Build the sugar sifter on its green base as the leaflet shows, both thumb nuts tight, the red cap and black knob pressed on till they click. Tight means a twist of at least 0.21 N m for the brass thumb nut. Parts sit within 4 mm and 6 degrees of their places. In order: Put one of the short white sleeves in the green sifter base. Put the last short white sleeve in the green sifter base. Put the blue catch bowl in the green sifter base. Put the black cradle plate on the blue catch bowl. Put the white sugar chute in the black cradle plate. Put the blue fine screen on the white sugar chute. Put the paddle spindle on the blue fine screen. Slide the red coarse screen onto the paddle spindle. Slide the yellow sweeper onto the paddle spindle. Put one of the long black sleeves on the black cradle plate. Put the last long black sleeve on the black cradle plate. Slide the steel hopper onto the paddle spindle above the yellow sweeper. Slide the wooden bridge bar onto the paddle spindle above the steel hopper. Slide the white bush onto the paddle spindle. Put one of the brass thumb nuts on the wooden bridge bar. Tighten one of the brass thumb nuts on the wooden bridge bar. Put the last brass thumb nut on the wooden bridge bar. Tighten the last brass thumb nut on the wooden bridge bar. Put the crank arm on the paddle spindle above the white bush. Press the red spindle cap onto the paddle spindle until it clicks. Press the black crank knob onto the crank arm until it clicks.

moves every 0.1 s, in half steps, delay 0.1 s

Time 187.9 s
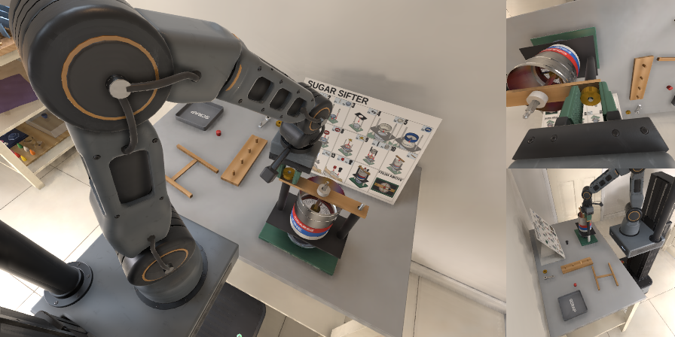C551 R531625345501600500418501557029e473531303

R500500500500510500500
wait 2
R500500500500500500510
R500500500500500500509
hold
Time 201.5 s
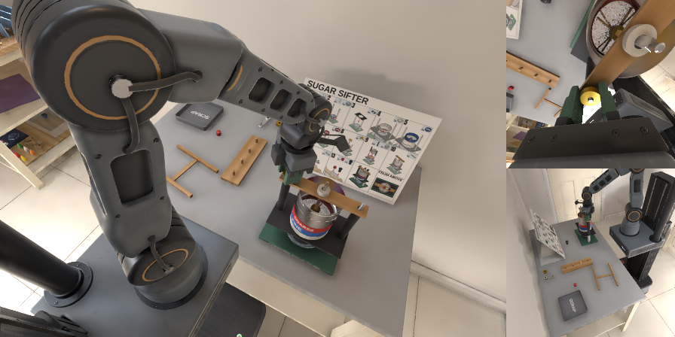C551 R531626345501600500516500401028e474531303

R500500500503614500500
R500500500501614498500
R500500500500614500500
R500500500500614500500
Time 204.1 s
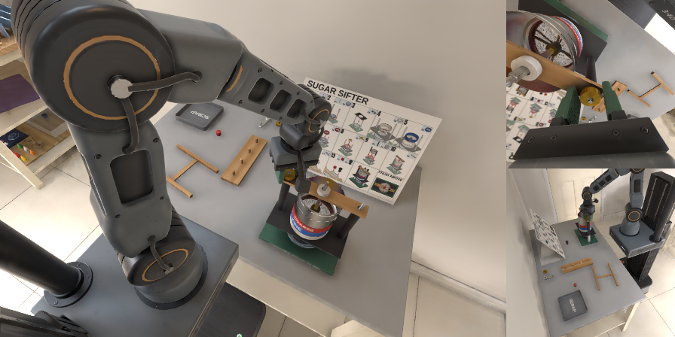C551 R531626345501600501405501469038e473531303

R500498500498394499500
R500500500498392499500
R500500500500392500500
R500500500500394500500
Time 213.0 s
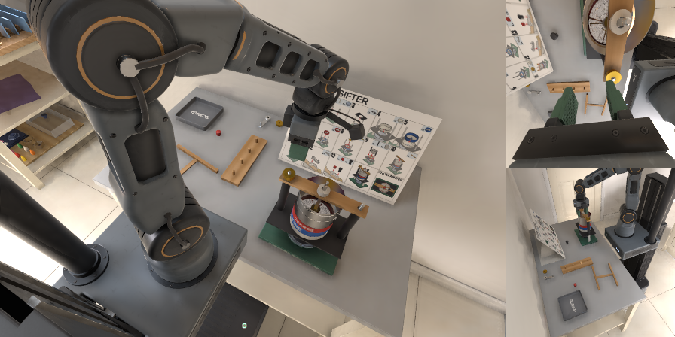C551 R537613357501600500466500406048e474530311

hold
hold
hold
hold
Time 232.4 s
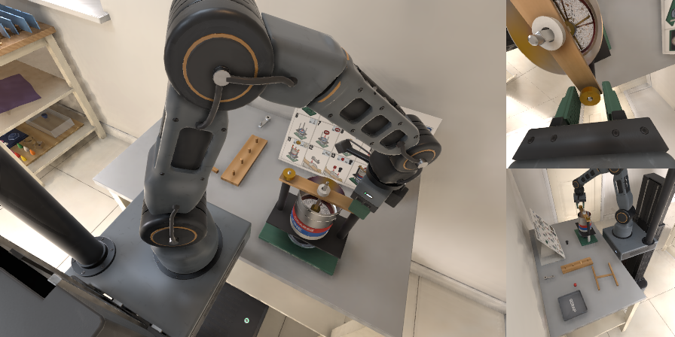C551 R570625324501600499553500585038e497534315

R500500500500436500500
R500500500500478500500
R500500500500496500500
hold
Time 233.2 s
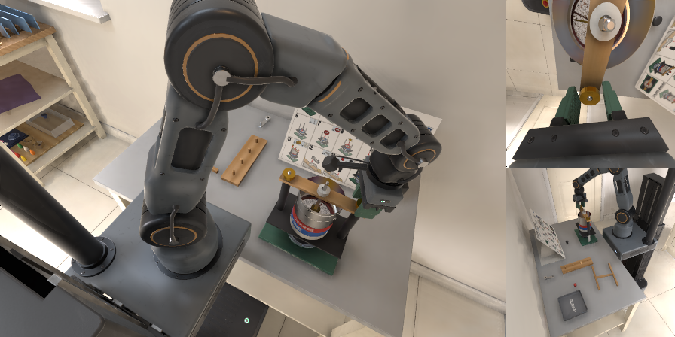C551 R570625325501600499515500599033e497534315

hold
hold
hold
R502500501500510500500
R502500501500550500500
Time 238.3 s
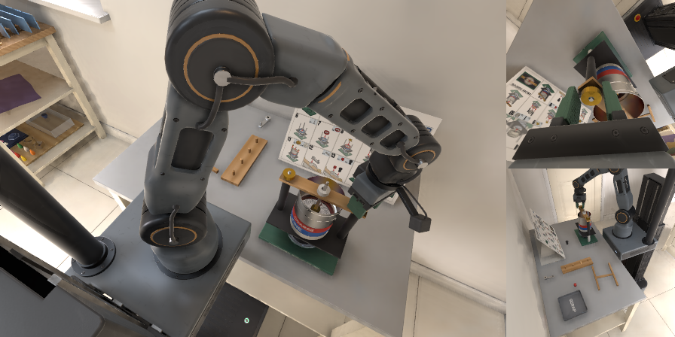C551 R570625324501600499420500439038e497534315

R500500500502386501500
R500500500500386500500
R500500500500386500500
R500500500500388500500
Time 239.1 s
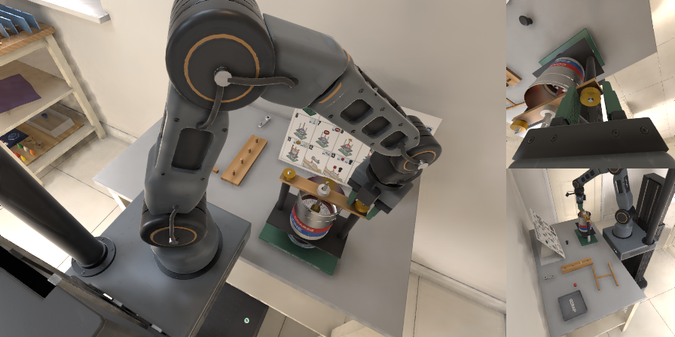C551 R570625324501600500581500442038e497534315

R500500500500388500500
R500500500500386500500
R500500500500386500500
R500498500498388499500
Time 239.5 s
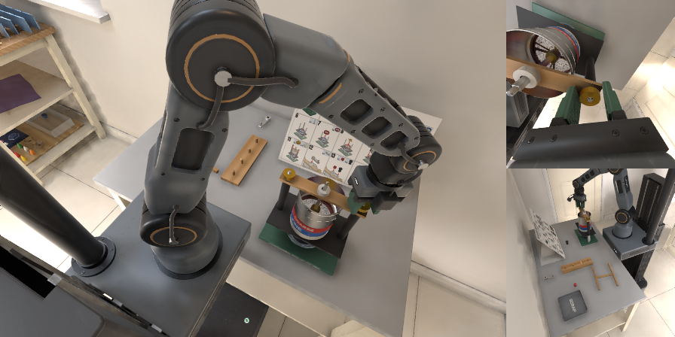C551 R570625324500600500597500525038e497534315

R500498500498388499500
R500500500499386502500
R500500500499386502500
R500500500500414500500
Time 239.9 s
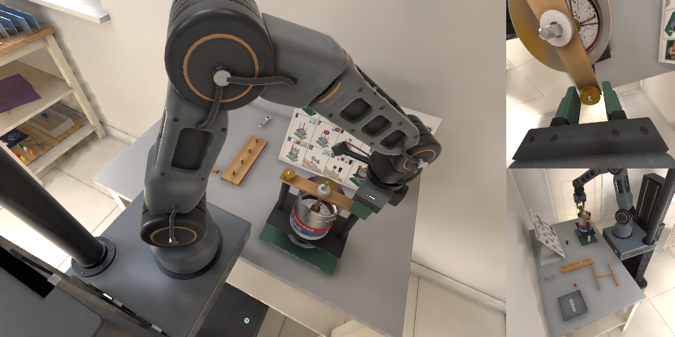C551 R570625324500600499553500585038e497534315

R500500500500460500500
R500500500500490500500
hold
hold
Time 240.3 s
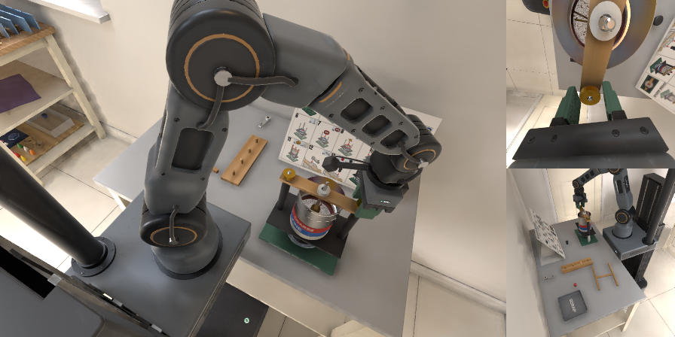C551 R570625324501600499515501599038e497534315

R500500500500500500462
hold
hold
hold
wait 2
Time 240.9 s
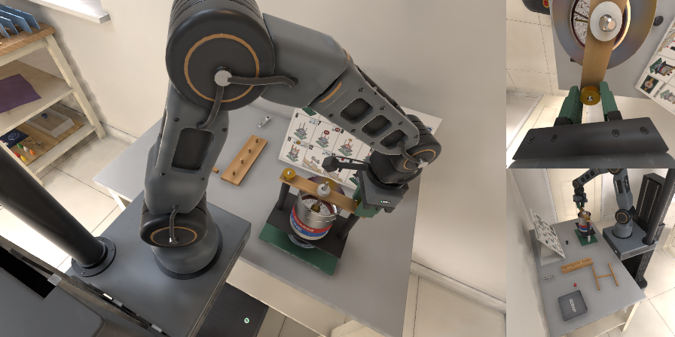C551 R570625324501600499515501599029e497534315

hold
hold
R502500501500528500500
R502500501501574498500
R502500501501604498500
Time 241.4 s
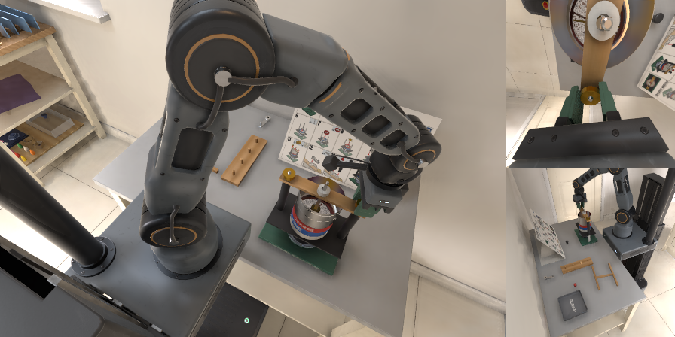C551 R570625324500600499524501597028e497534315

R502500501500612500500
R500500503500614500500
R500500503501614498500
R500500503501614498500
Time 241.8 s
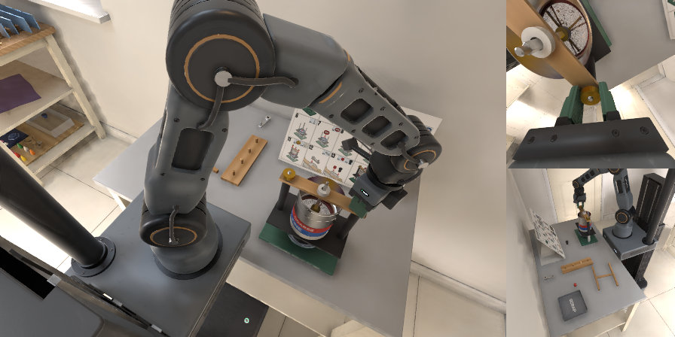C551 R570625324500600499588500548028e497534315

R502500501501616498500
R502500501500616500500
R502500501500614500500
R502500501500614500500
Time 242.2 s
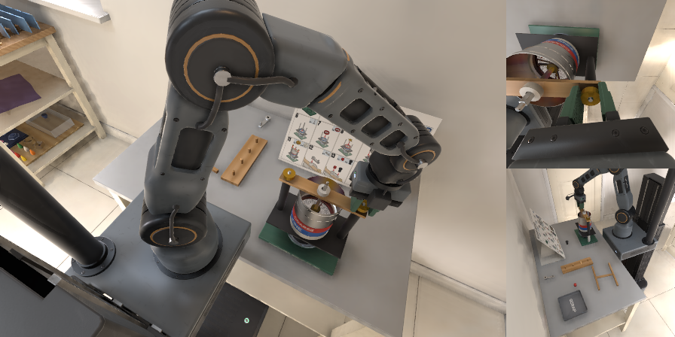C551 R570625324500600499593499463027e497534315

R502500501500614500500
R502500501500614500500
R502500501498614499500
R502500501498614499500
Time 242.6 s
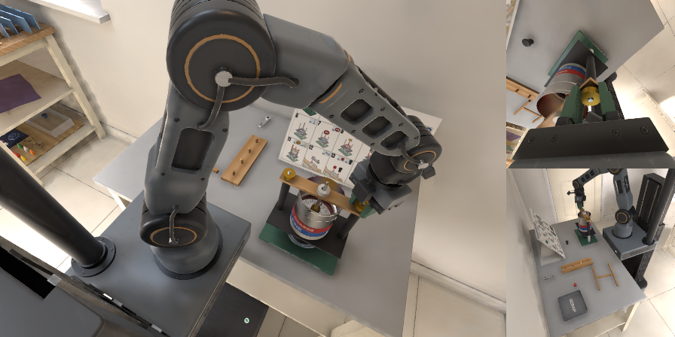C551 R570625324500600500531500405027e497534315

R502500501498614499500
R502500501498612499500
R502500501498614499500
R502500501498614499500
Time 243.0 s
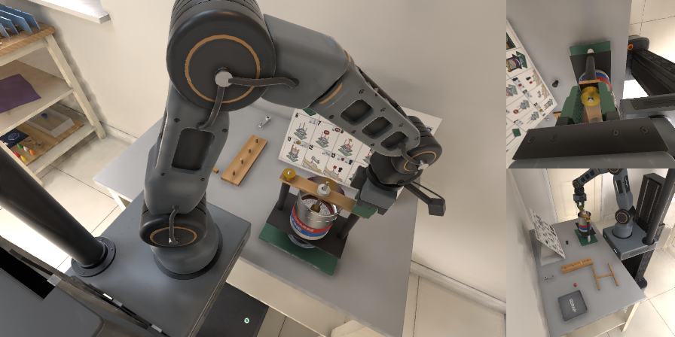C551 R570625324500600500438500421027e497534315

R502500501498614499500
R502500501498614499500
R502500501498614499500
R502500501498614499500
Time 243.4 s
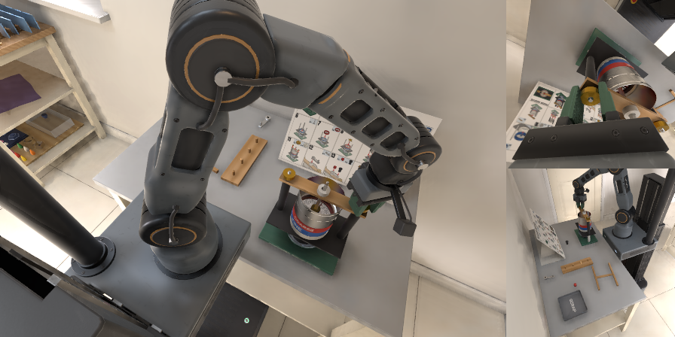C551 R570625324500600500401500486027e497534315

R502500501498614499500
R502500501498614499500
R502500501498614499500
R502500501498586499500
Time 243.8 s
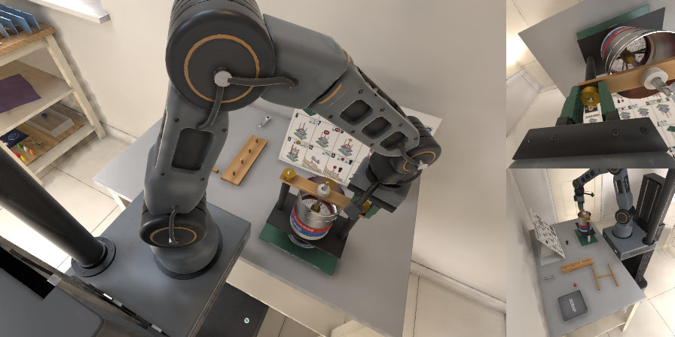C551 R570626324500600500426500568027e497534315

R502500501498540499500
hold
hold
R502500501498500499511
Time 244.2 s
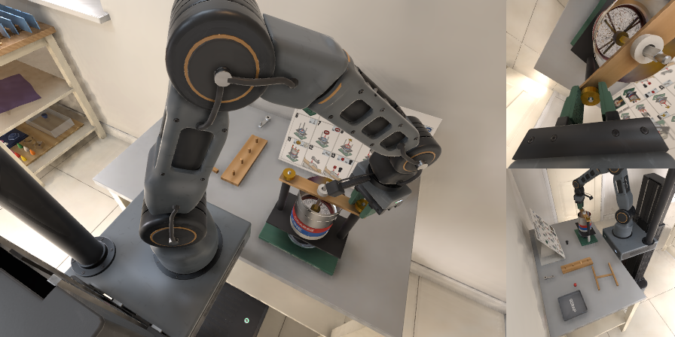C551 R570626324500600500459500591027e497534315

hold
hold
hold
R502500501
hold
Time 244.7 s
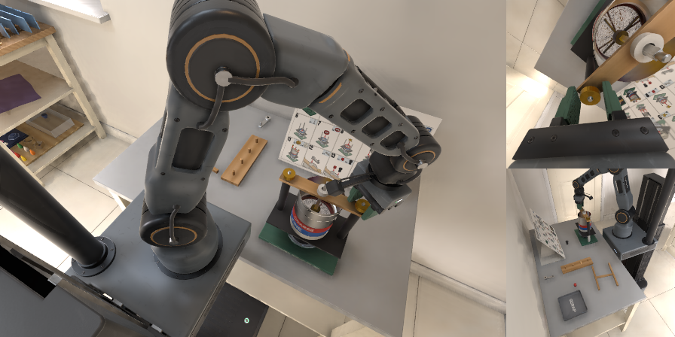C551 R570626325500600500459501591038e497534315

R500500500500492500500
R500500500500450500500
R500500500500408500500
R500500500500390500500
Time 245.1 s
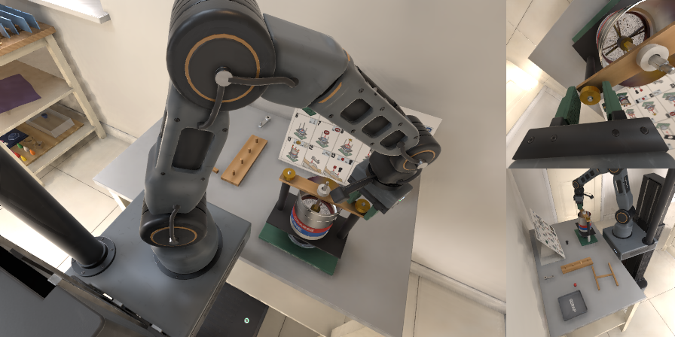C551 R570626325501600499436501577038e497534315

R500500500499386502500
R500500500499386502500
R500500500502386501500
R500500500502386501500
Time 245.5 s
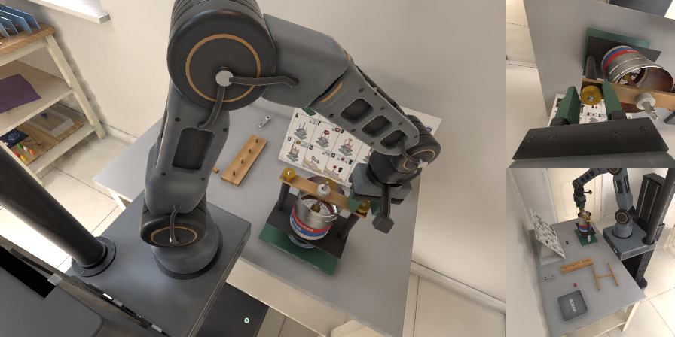C551 R570626325500600500401500490038e497534315

R500500500500386500500
R500500500500386500500
R500500500500386500500
R500500500500388500500
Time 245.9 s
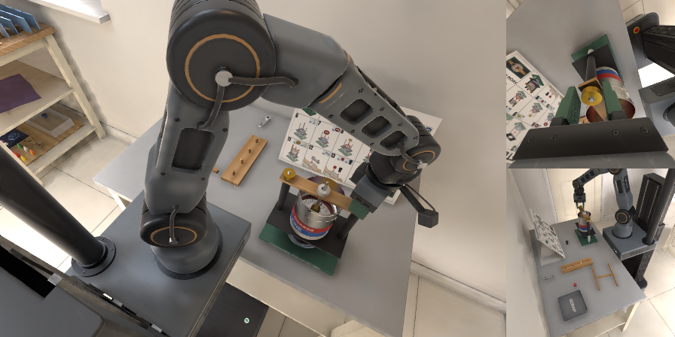C551 R570626325501600500435500424038e497534315

R500500500499386502500
R500500500499386502500
R500500500500386500500
R500500500500386500500
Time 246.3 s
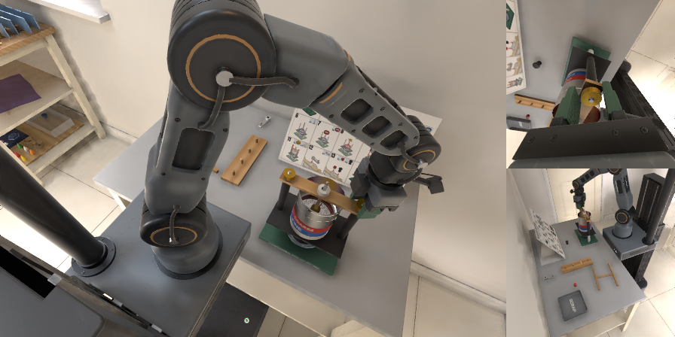C551 R570626325501600500528499404038e497534315

R500500500500388500500
R500500500500388500500
R500500500499386502500
R500500500499386502500
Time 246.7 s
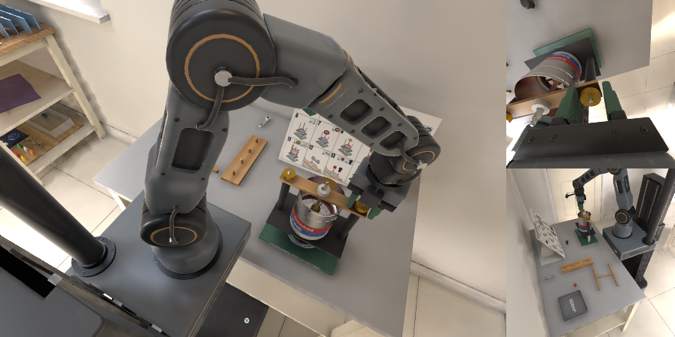C551 R570626325501600500587499450038e497534315

R500500500500388500500
R500500500500388500500
R500498500500388500500
R500500500500386500500
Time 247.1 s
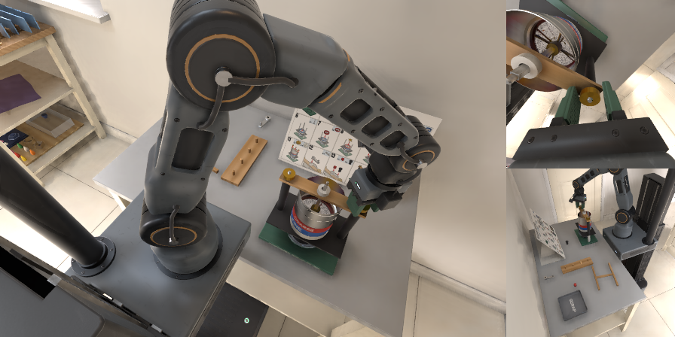C551 R570626325501600499594500534038e497534315

R500500500500386500500
R500500500499388502500
R500500500499396502500
R500500500500436500500
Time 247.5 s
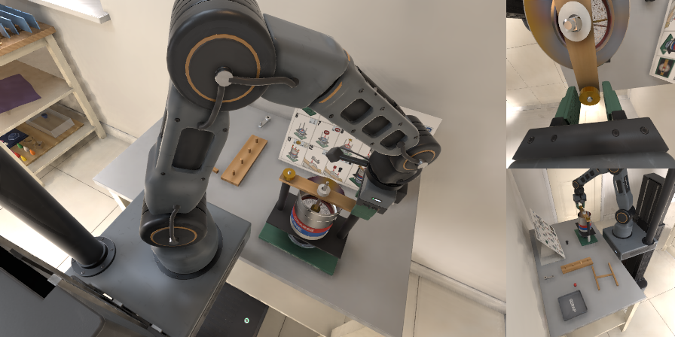C551 R570626325500600499534501594038e497534315

R500500500500478500500
hold
hold
R500500500500502500462
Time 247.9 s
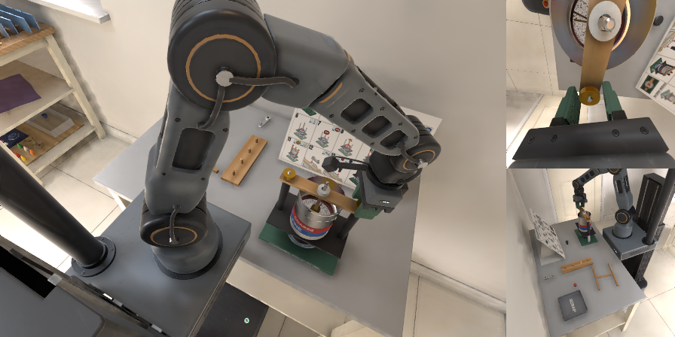C551 R570626325500600499516501599038e497534315

hold
hold
hold
hold
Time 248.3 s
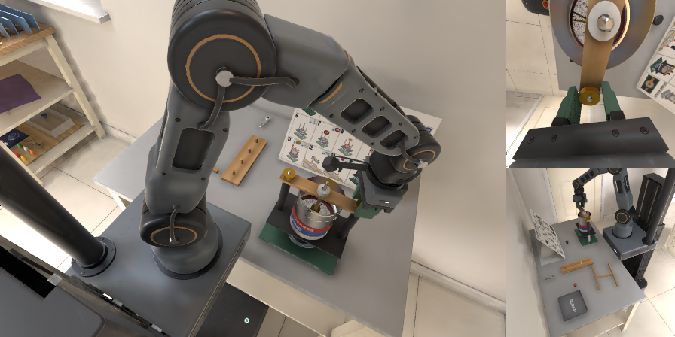C551 R570626324500600499516501599029e497534315

hold
R500500500500508500500
R500500500501548498500
R502500501501590498500
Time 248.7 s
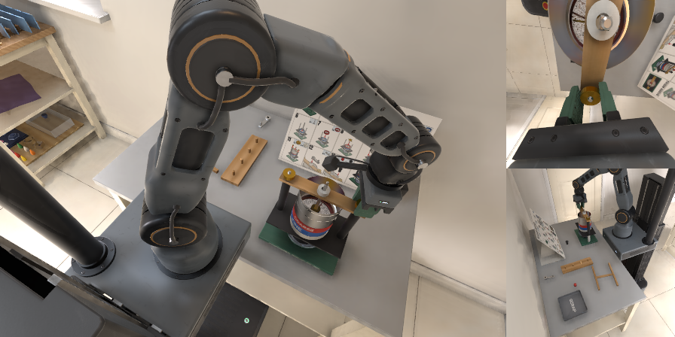C551 R570626324500600499524501597028e497534315

R500500503500610500500
R500500503500612500500
R500500503500614500500
R500500503500614500500
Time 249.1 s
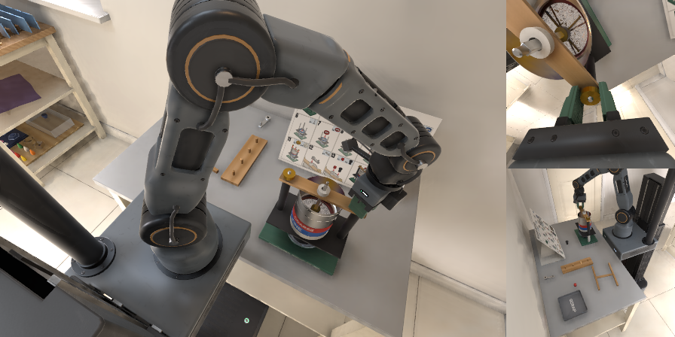C551 R570626324500600499588500548028e497534315

R502500501501614498500
R502500501501614498500
R502500501501612498500
R502500501500614497500
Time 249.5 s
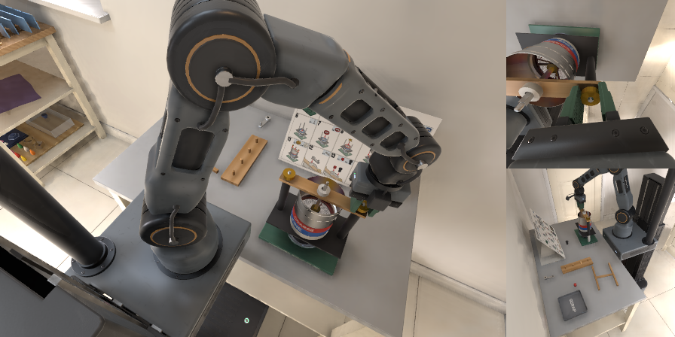C551 R570626324500600500588500453027e497534315

R502500501498614499500
R502500501498614499500
R502500501498614499500
R502500501498614499500
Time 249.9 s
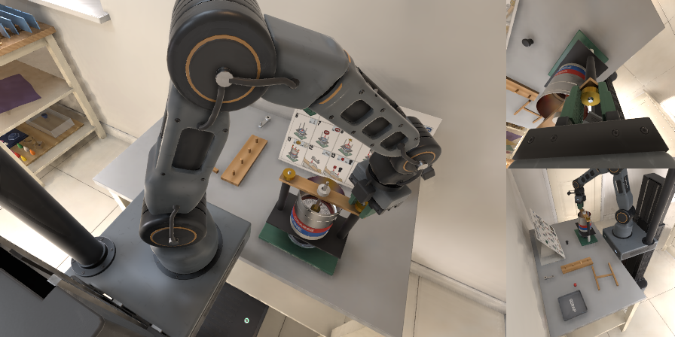C551 R570626324500600500531500405027e497534315

R502500501498614499500
R502500501498612499500
R502500501498614499500
R502500501498614499500
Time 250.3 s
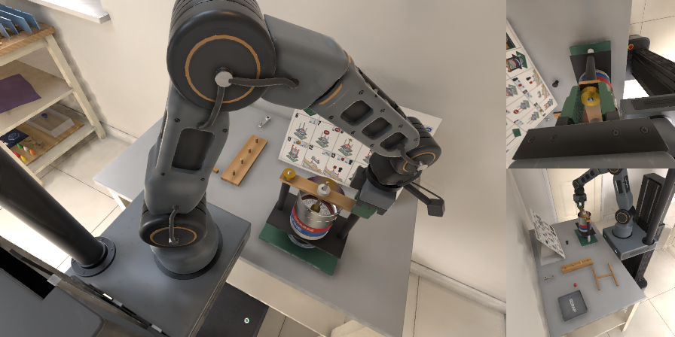C551 R570626324500600500447500415027e497534315

R502500501498614499500
R502500501498614499500
R502500501498612499500
R502500501498614499500
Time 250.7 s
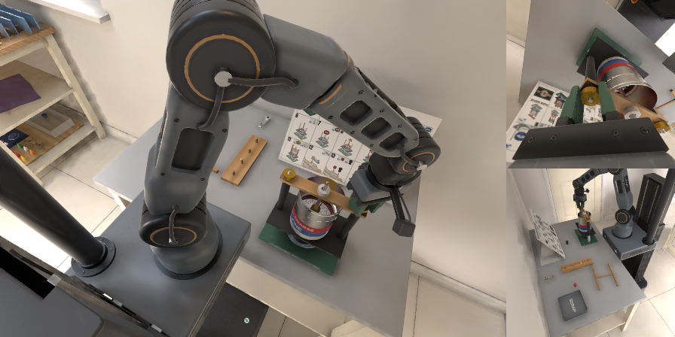C551 R570626324500600500401500486027e497534315

R502500501498614499500
R502500501500614500500
R502500501500614500500
R502500501500606500500
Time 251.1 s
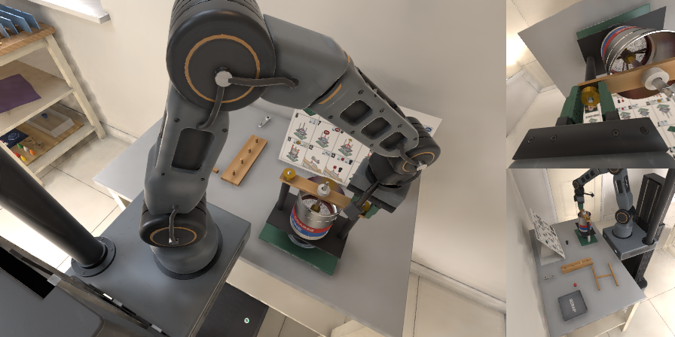C551 R570626324500600500426500567027e497534315

R502500501500566500500
hold
hold
R502500501500500500500
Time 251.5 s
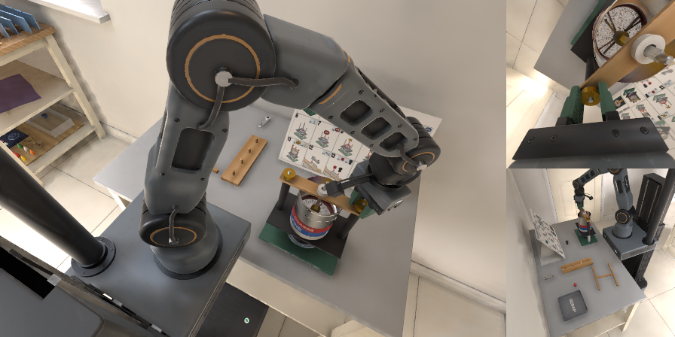C551 R570626324500600500459500591027e497534315

hold
R502500501500500500511
hold
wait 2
R500500500500490500500
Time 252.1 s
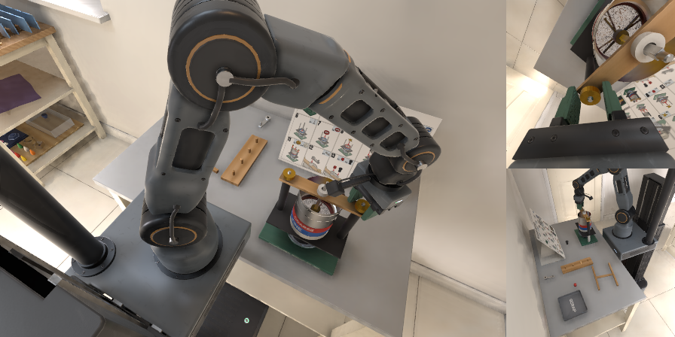C551 R570626325501600500459500591038e497534315

R500500500500452500500
R500500500500410500500
R500500500500392500500
R500500500500388500500
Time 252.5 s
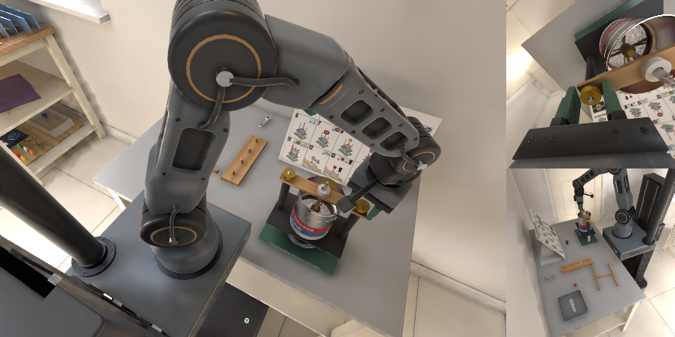C551 R570626325501600500416501554038e497534315

R500500500499388502500
R500500500499388502500
R500500500500388500500
R498500499500390500500
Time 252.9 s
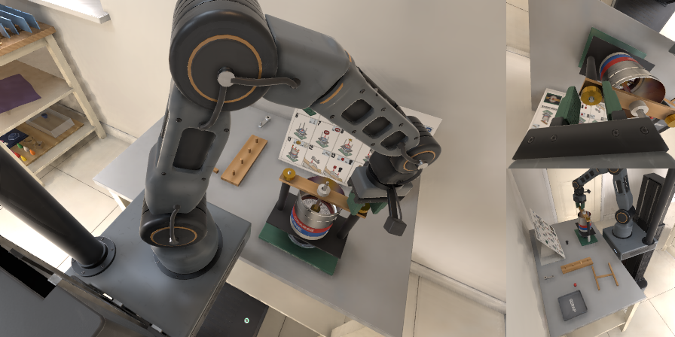C551 R570626325500600499402500481038e498534315

R498500499500390500500
R500500500500388500500
R500500500500388500500
R500500500499388502500
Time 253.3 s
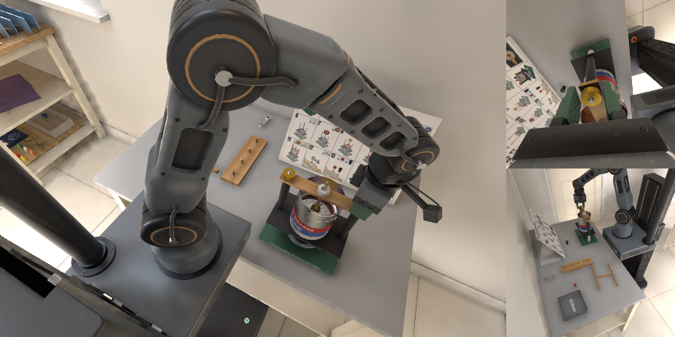C551 R570626324501600500460500409038e497534315

R500498500499390502500
R500500500502390501500
R500500500502388501500
R500500500500390500500
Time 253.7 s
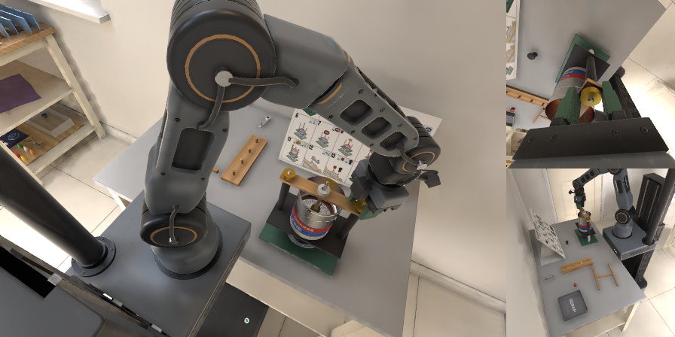C551 R570626324500600500543500410038e497534315

R502500501500388500500
R500500500500388500500
R500500500500390500500
R500500500500388500500
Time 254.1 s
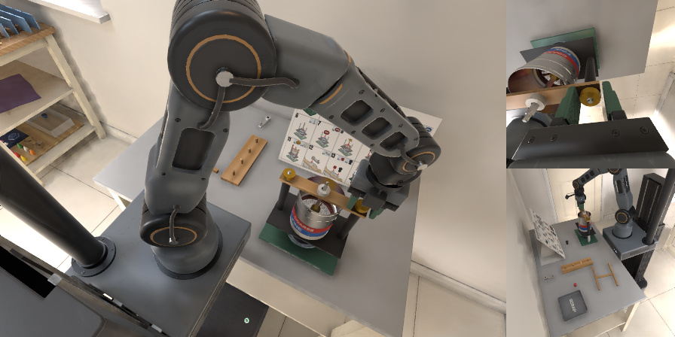C551 R570626324500600500593500463038e497534315

R500500500500388500500
R500500500500388500500
R500500500500390500500
R500500500500396500500
